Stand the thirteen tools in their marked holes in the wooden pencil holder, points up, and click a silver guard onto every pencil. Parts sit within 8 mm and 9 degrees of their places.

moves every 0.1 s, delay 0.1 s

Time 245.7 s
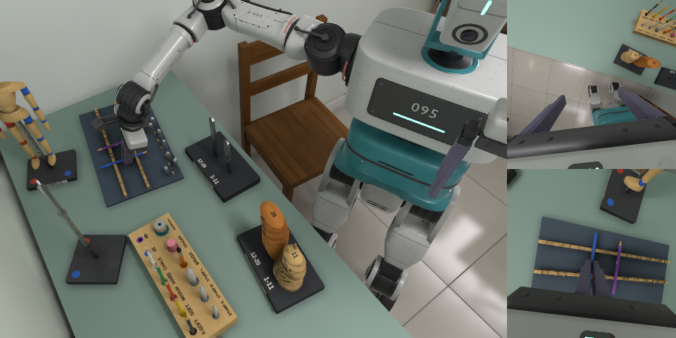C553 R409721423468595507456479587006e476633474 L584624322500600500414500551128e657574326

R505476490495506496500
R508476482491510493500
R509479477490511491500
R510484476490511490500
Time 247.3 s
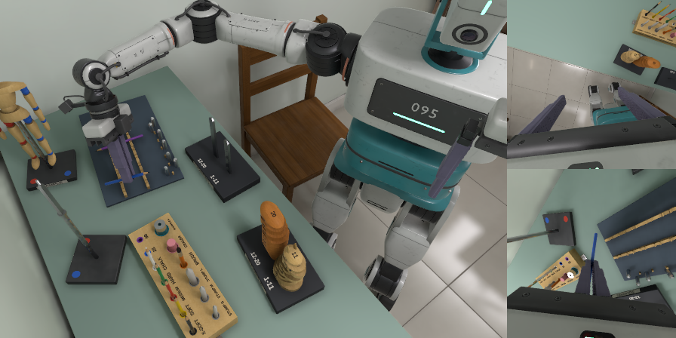C553 R425698388515591461523535591006e471637464 L584624322500600500414500551128e657574326

R508494479492510487500
R508494479492510487500
R508494478492510487500
R508495479492510486500
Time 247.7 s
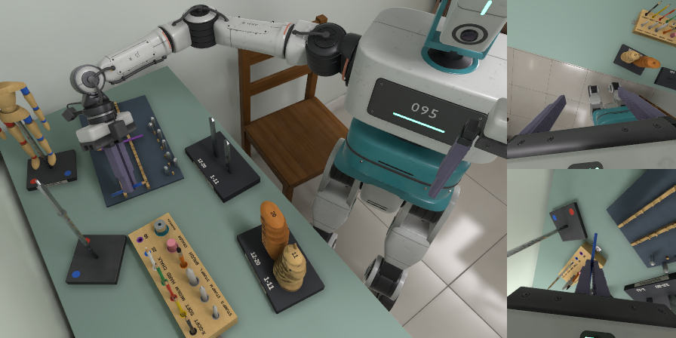C553 R428696378525581448544538581006e469639461 L584624322500600500414500551128e657574326

R508495479493510486500
R508495479493510486500
R508495479493510486500
R507496480493510486500
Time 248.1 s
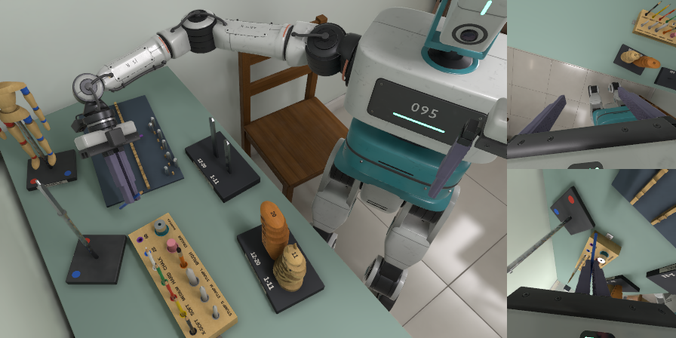C553 R432694369532569435564535569006e469640459 L584624322500600500414500551128e657574326

R507496480493509486500
R507497480493509486500
R506497480493509485500
R506497480493509485500
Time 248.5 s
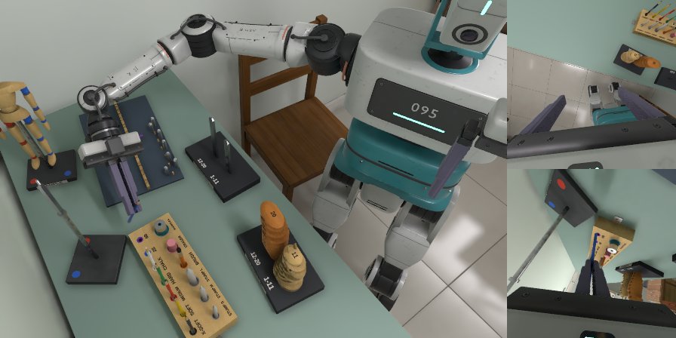C553 R435692360536554424579526555006e469643458 L584624322500600500414500551128e657574326

R506498481493508485500
R507500481493508485500
R506502481493508485500
R505503482493508486500
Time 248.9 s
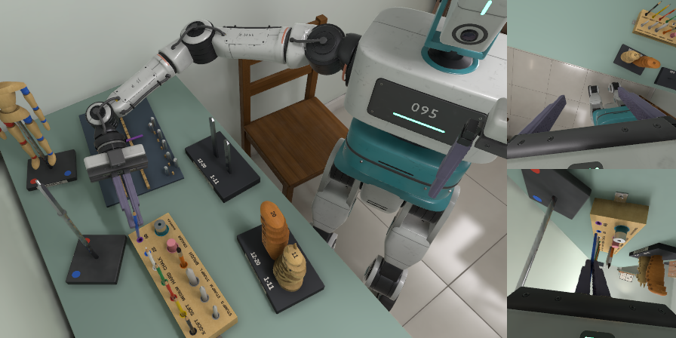C553 R437692351536537414590511542006e468646456 L584624322500600500414500551128e657574326

R503506486495506489500
R503508491497504493500e499504495
R501506496
hold
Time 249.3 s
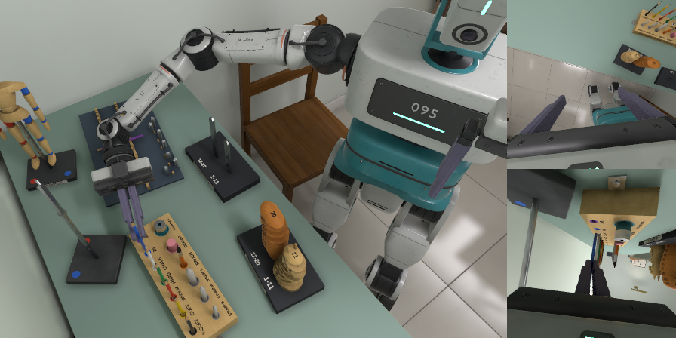C553 R439694346533526409594500535006e468649454 L584624322500600500414500551128e657574326

hold
hold
R501502501
R501505501499500499500
R500507501
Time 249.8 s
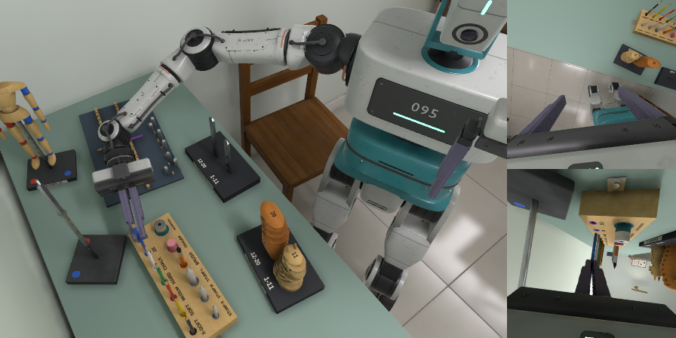C553 R439695346533526409594500535006e468649454 L584624322500600500414500551128e657574326

R500509500
R500511500
R500512500
R500513500
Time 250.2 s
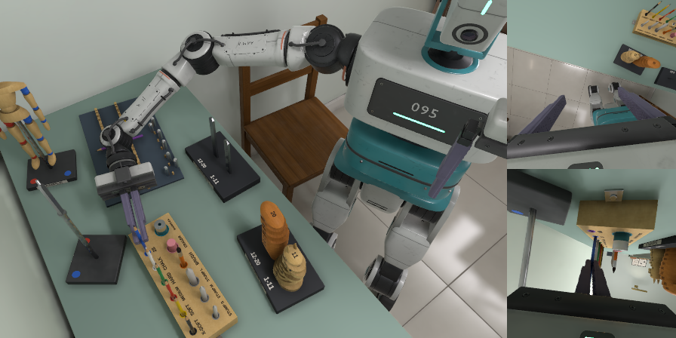C553 R439699346533525409594500535006e468652453 L584624322500600500414500551128e657574326

R500513500
R500511500
R500508500500500500510
R500505500
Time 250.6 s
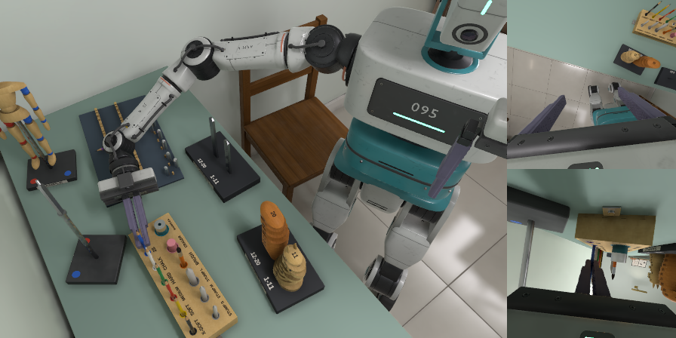C553 R439704346533525409594500534006e469654451 L584624322500600500414500551128e657574326

hold
hold
hold
hold
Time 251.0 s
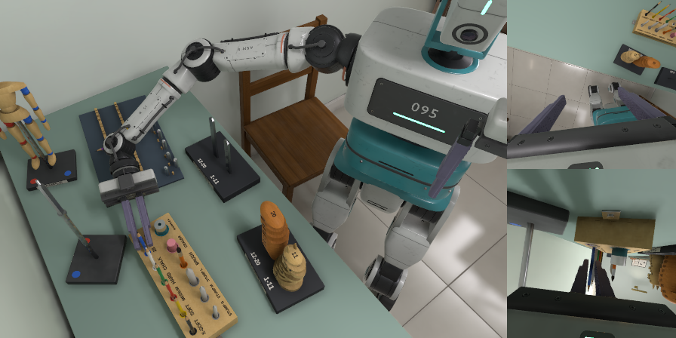C553 R439705346534525409594500535016e469655450 L584624322500600500414500551128e657574326

hold
R498494506
R496488514501499501500
R499488523503495505500
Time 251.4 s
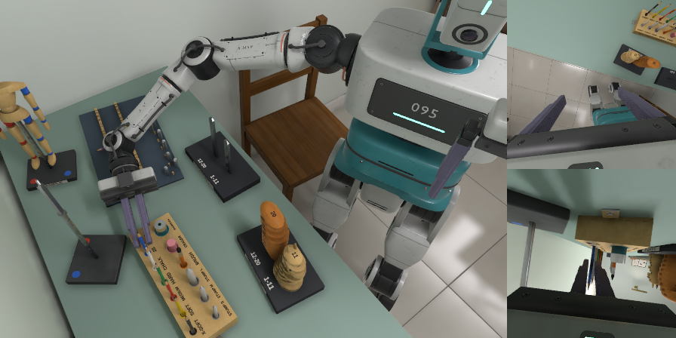C553 R438704348533525409594500535016e469654451 L584624322500600500414500551128e657574326

R503492529504490509500
R505496529505488512500
R505500526506487512500
R505502524506487512500
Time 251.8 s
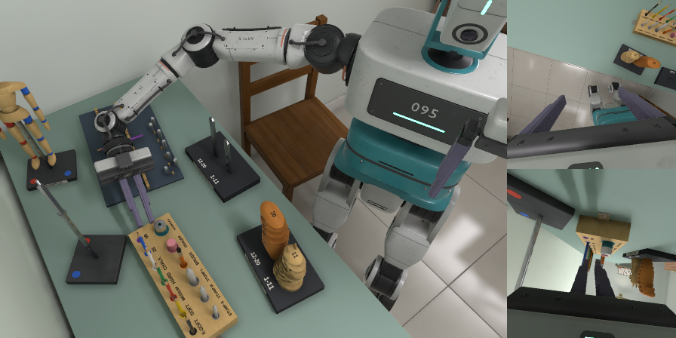C553 R440701360541536417587510548016e469649456 L584624322500600500414500551128e657574326

R505504524506487512500
R504504523506487512500
R503504523506487512500
R501504522507486512500
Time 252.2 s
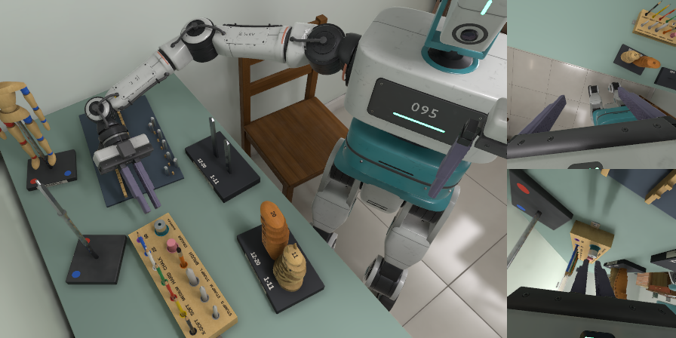C553 R441702370548552429573520565016e469645457 L584624322500600500414500551128e657574326

R500504522507486511500
R499504522506487511500
R498504523506487511500
R496504523507487511500
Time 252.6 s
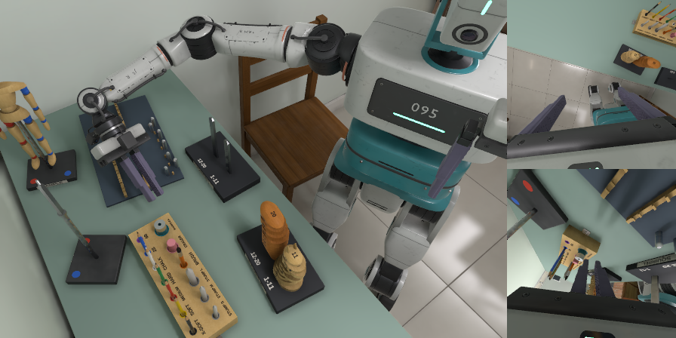C553 R441704380551567445555524580016e468643457 L584624322500600500414500551128e657574326

R494504522507487512500
R494504522507487512500
R493503523508487511500
R491503523508487511500
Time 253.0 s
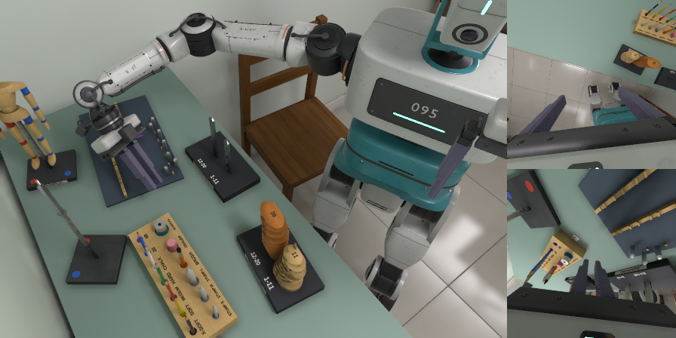C553 R439706390547580463533523592016e468642458 L584624322500600500414500551128e657574326

R490504522508487511500
R489503522508487511500
R488503522508487510500
R486503523508488510500
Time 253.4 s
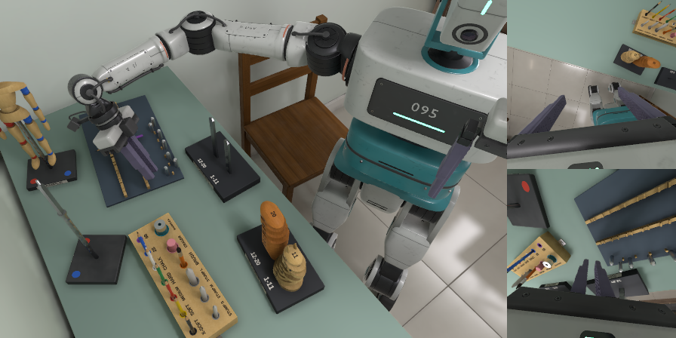C553 R434707400538591482511515598016e468640457 L584624322500600500414500551128e657574326

R485503523509488511500
R483502523509487511500
R482502522509487510500
R481502522509488510500
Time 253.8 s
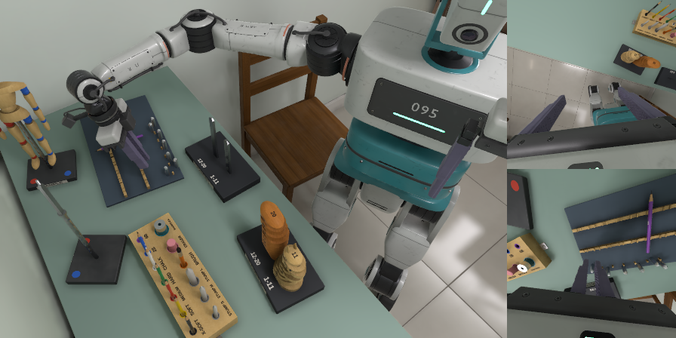C553 R427708410525597500491502600016e468640458 L584624322500600500414500551128e657574326

R480502522509488511500
R478502522510488511500
R476501522510488510500
R475501522510489510500
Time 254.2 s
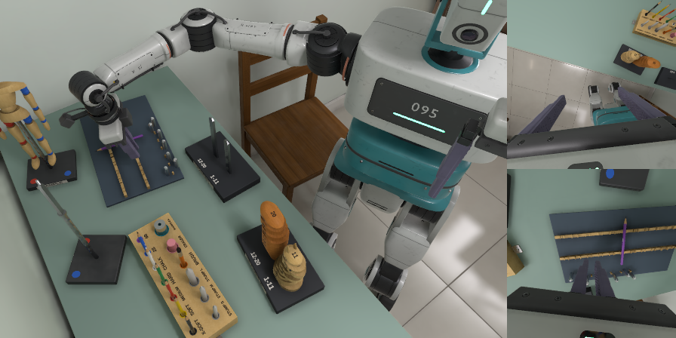C553 R418709420508598517474485595016e469639458 L584624322500600500414500551128e657574326

R474502522511489511500
R472503522511489511500
R472504522510489510500
R479505517507492507500
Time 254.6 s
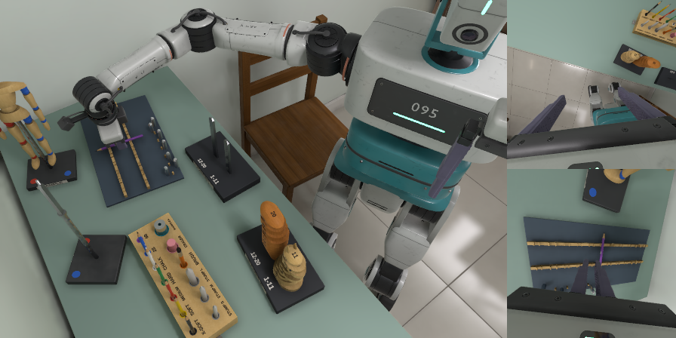C553 R406710430489594532462466586016e469639459 L584624322500600500414500551128e657574326

R487506511504496504500
R494504505502499502500
hold
hold
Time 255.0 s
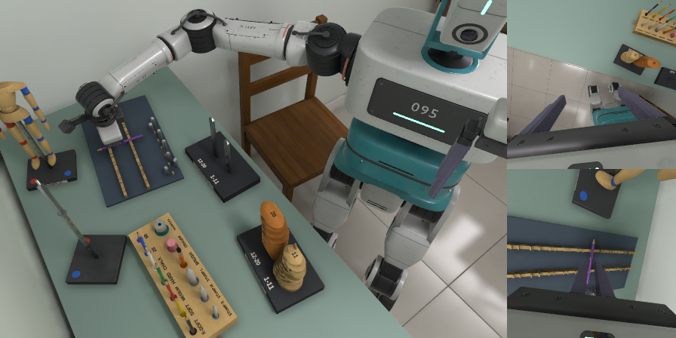C553 R401712434482591537459459581016e469640459 L584624322500600500414500551128e657574326

hold
R500505502
R499511504
R498514505
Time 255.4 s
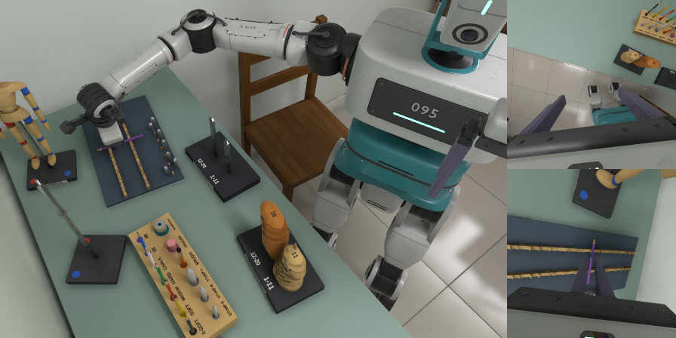C553 R401713434482591537459459582016e469640459 L584624322500600500414500551128e657574326

R497515505
R497514506499500500500
R498512505
R499508504
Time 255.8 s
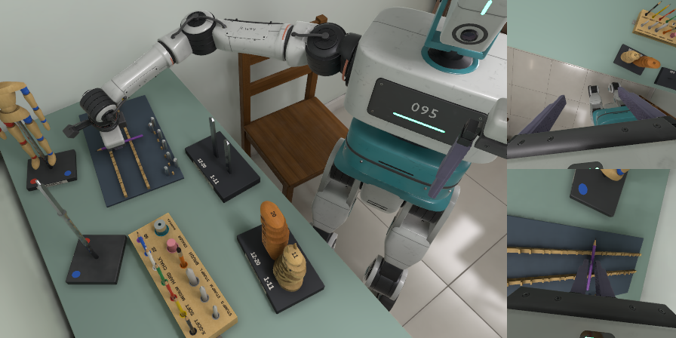C553 R400719437482591536459459582016e469641459 L584624322500600500414500551128e657574326

R499505501
hold
hold
R500500500500500500484
hold
hold
R500500500
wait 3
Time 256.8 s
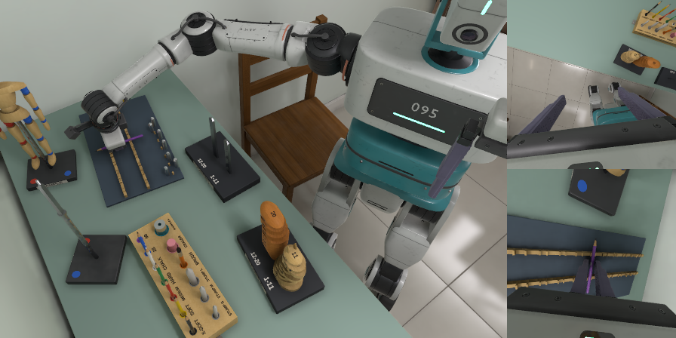C553 R400721437482591536459460582016e469642459 L584624322500600500414500551128e657574326

hold
hold
hold
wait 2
R500491499
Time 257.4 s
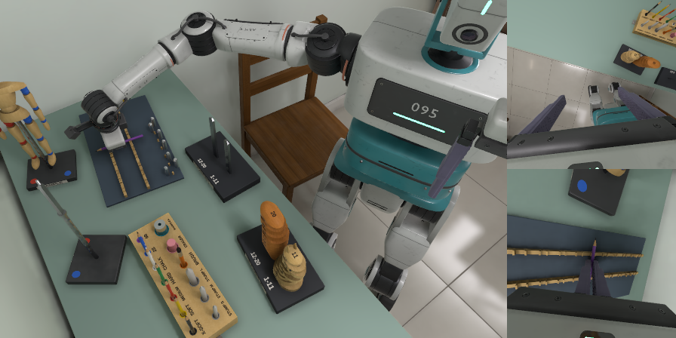C553 R400721437482591536459460582006e469642459 L584624322500600500414500551128e657574326

R499482497499498499500
R497478488495494497500
R495480479491490495500
R494485474488488495500
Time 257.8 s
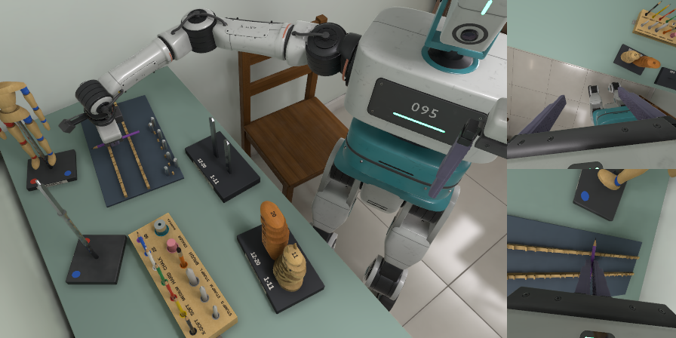C553 R399714434483594530453465581006e469640459 L584624322500600500414500551128e657574326

R495490472487487495500
R496493472487487496500
R497495472487488497500
R499495471487488497500
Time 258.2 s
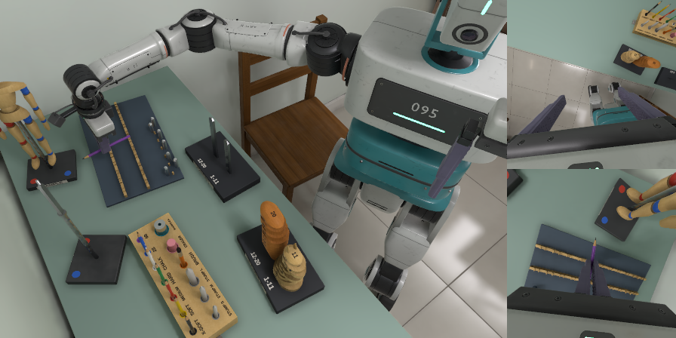C553 R397710422486599509436484575006e469640458 L584624322500600500414500551128e657574326

R500495471486488497500
R501495471486488498500
R503495472486488498500
R504495472485489498500
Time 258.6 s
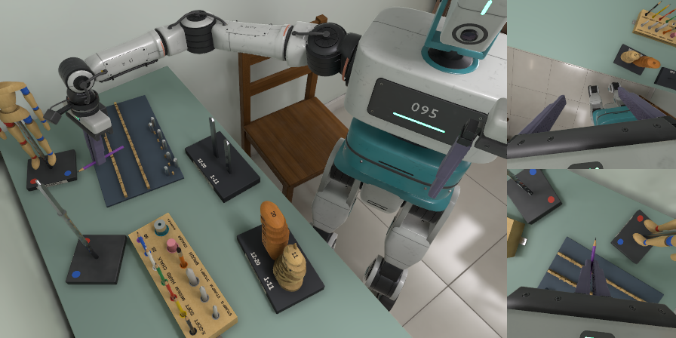C553 R397707409490599486423501564006e468640457 L584624322500600500414500551128e657574326

R505494472485489499500
R506493472485489499500
R506493473485490500500
R507493473484490500500
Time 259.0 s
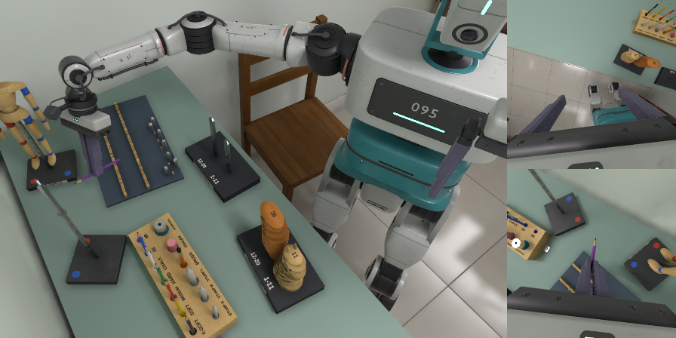C553 R399704397496593463414515548006e468640457 L584624322500600500414500551128e657574326

R508491473484490501500
R510491474484491501500
R511491475484492501500e501497506
R511490475483492502500
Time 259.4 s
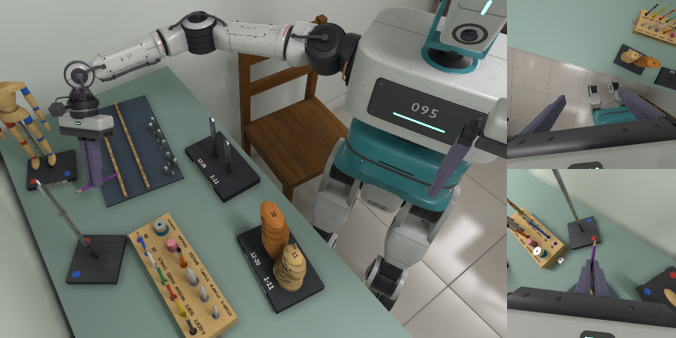C553 R403701385501582442408523531006e469641459 L584624322500600500414500551128e657574326

R511489476483492502500
R512490477483493502500
R513490478483493503500
R514490479483494504500
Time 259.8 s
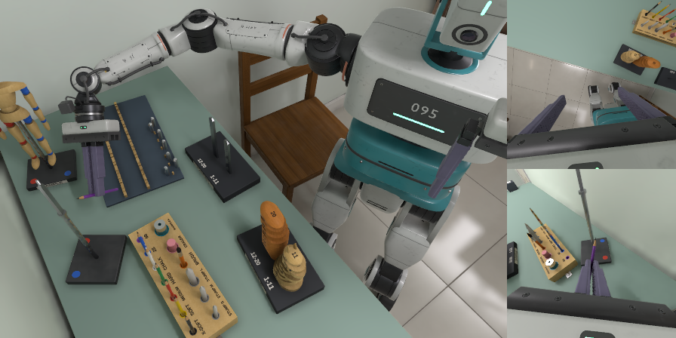C553 R408697375506565424404526514006e469641461 L584624322500600500414500551128e657574326

R515490479482494504500
R516490481482495504500
R517490481482496505500
R519491483482496505500
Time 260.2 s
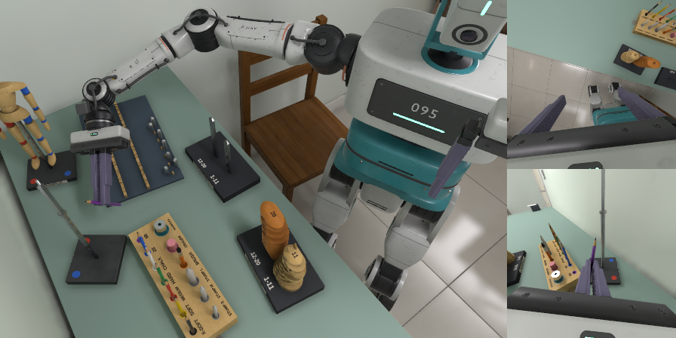C553 R415692366510543410402521500006e470642463 L584624322500600500414500551128e657574326

R520492484482497505500
R520495485483498506500
R522497486483498507500
R524502487483499507500
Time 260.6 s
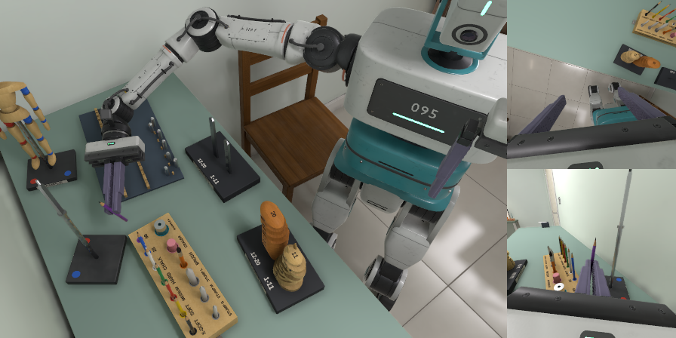C553 R424690359510520403401511492006e471643464 L584624322500600500414500551128e657574326

R523508489484500506500
R516511493489501505500
R509511497494501503500
R503506499
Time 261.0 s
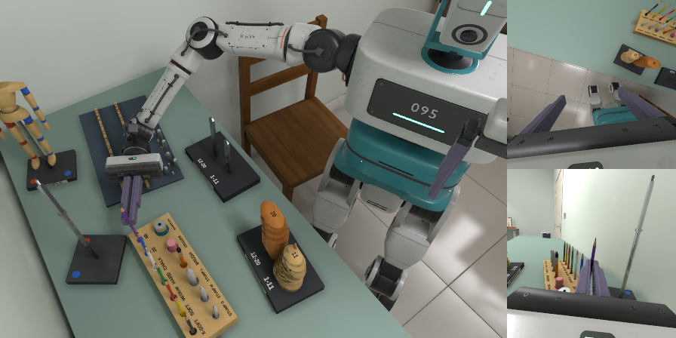C553 R432693355509501400400501491006e471648463 L584624322500600500414500551128e657574326

hold
hold
hold
R501502501
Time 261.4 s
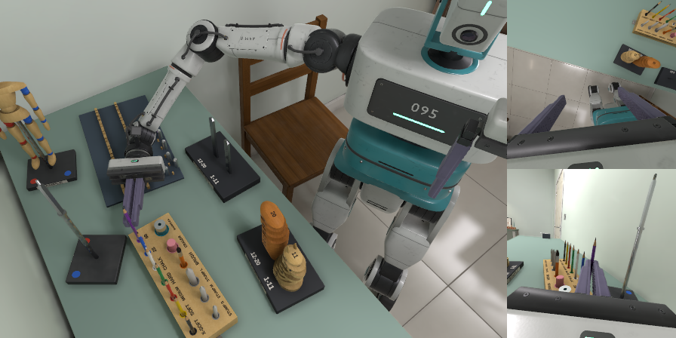C553 R432694355509500400400500491006e471650463 L584624322500600500414500551128e657574326

R501505501
R500508501
R500509500
R500510500
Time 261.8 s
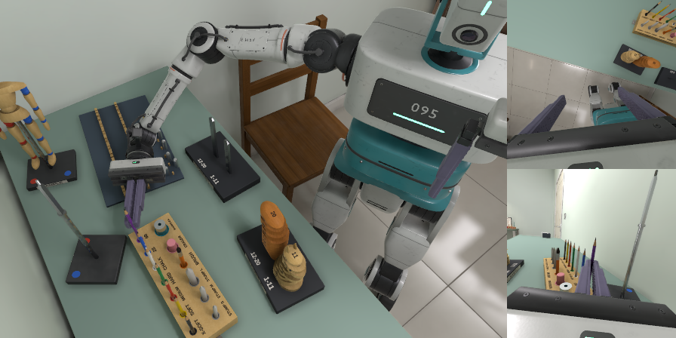C553 R432697355509500400400500491006e471651462 L584624322500600500414500551128e657574326

R500512500
R500513500
R500514500
R500511500
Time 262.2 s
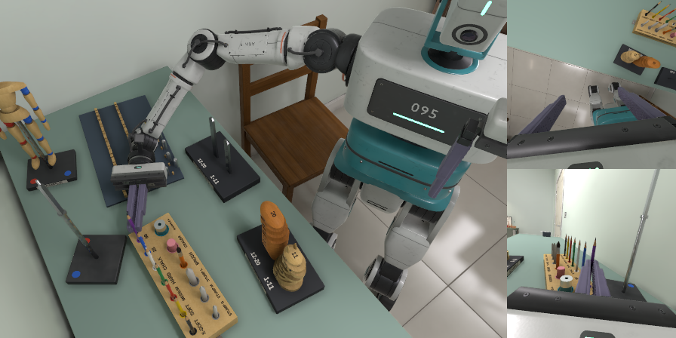C553 R432702355509500400400500491006e472655460 L584624322500600500414500551128e657574326

R500508500499500500510
R500504500
hold
hold
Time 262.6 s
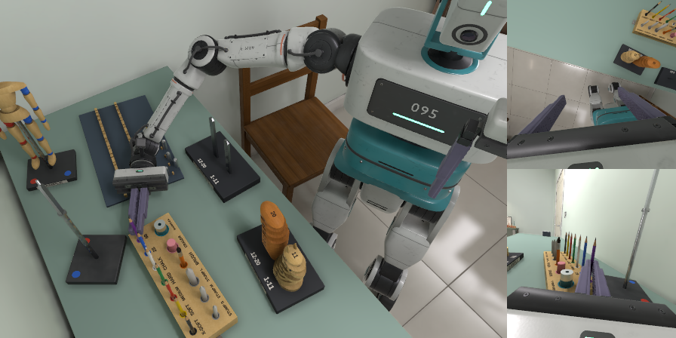C553 R433705355509499400400500491006e472658459 L584624322500600500414500551128e657574326

R500500500
hold
hold
hold
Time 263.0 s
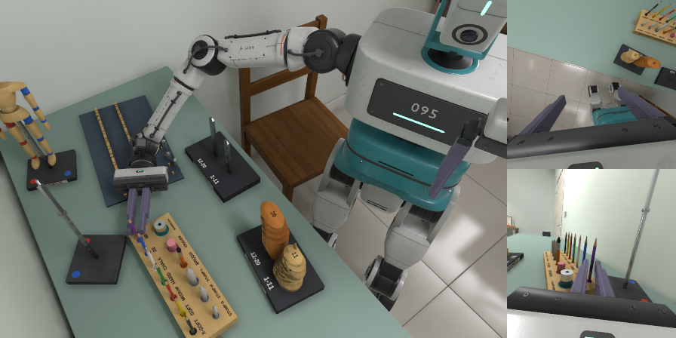C553 R433705355509499400400500491016e472658459 L584624322500600500414500551128e657574326

hold
hold
R499494506
R499489513501499501500
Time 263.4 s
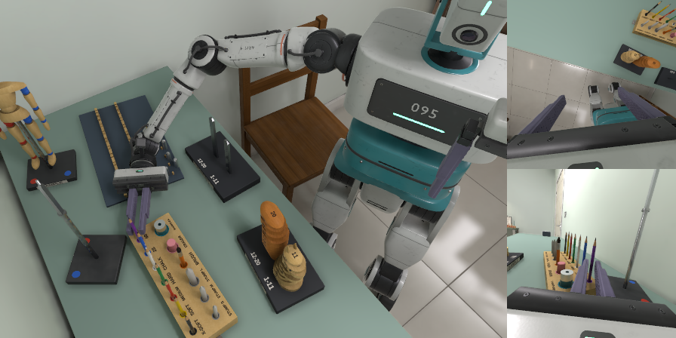C553 R433705356509499400400500491016e472658459 L584624322500600500414500551128e657574326

R498489516505495505500
R498493516509492509500
R498499513510491510500
R499504510511490511505
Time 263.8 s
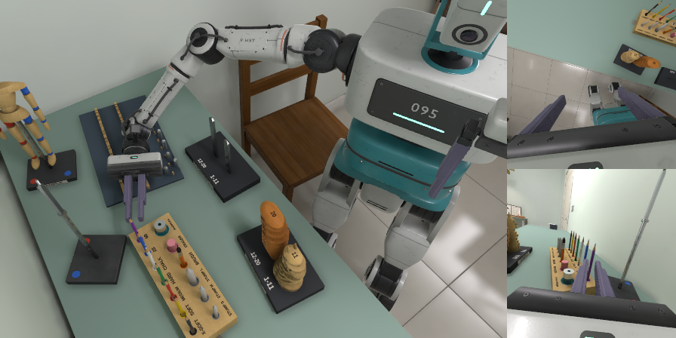C553 R432701362516509402402492483016e471651462 L584624322500600500414500551128e657574326

R500506508511489511500
R500507509511490511500
R501508509511490511500
R501508510511490511500
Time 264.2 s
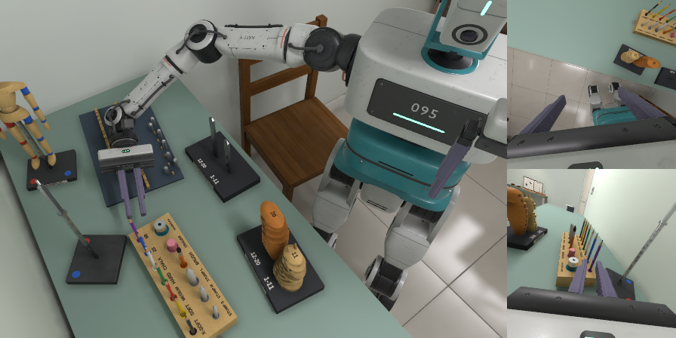C553 R432704366528529408408481466021e471649461 L584624322500600500414500551128e657574326

R502508511510490511500
R501508513511490511500
R501507514511490511500
R501507515511490511500
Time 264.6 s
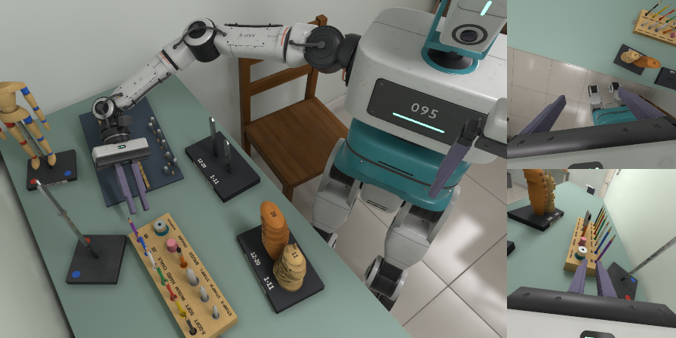C553 R432707371535548420419473449021e470647460 L584624322500600500414500551128e657574326

R503507516511490511500
R502506516511490511500
R503506517511489511500
R503505518511490511500
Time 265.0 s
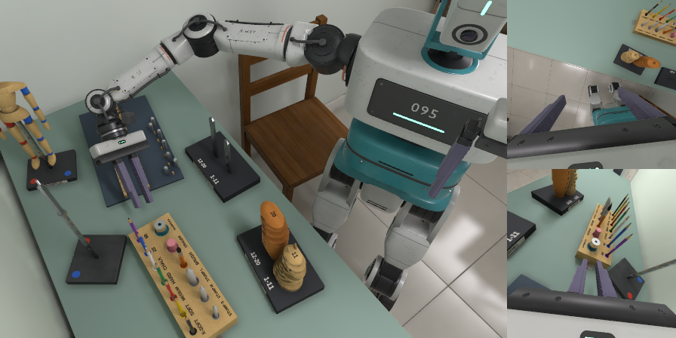C553 R433710378536566435433470432021e470644460 L584624322500600500414500551128e657574326

R503504519510490511500
R503503519510490511500
R503503520511490511500
R503502520511490511500
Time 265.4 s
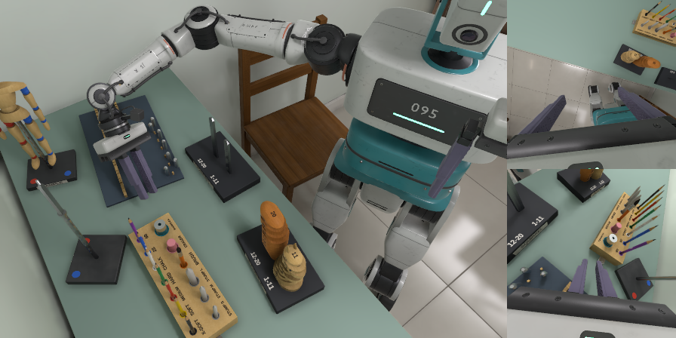C553 R434712387532581452449472419021e470640463 L584624322500600500414500551128e657574326

R503501521511490511500
R504500521511490511500
R504498521511490511500
R504498521511490511500
